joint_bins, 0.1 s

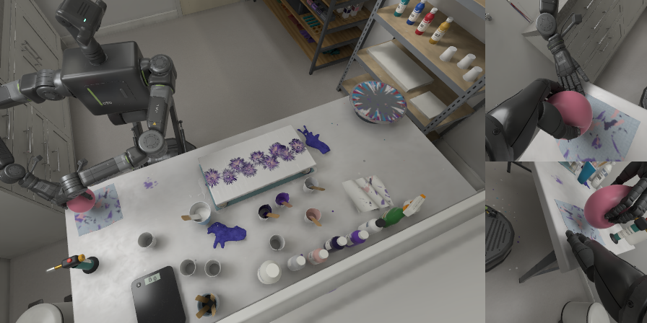R joints -2 85 -27 107 115 -34 -67, 338 -366 -14, 3 3 -100, 51 86 4, 29, tips 56 104 74, 26 143 97, 4 153 102, -17 145 98, -40 123 85. L joints 80 -9 -83 63 95 -61 -38, 417 -229 103, 0 0 -100, 23 97 0, 72, tips 16 -1 124, 21 -88 126, 4 -89 125, -12 -85 122, -28 -85 109. Torso joints 256. Base. Camera 890 395 1097, -46 9 -89, 19 98 0

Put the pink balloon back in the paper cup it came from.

128 128 128 128 128 128 128 38 128 128 128 128 128 128 128 128 128 128 128 128 128 128 128 125 128 127 126 127 129 126 151 128 128 128 128 128 128 128 128 128 128 128 128 128 128 128 128 128 128 128
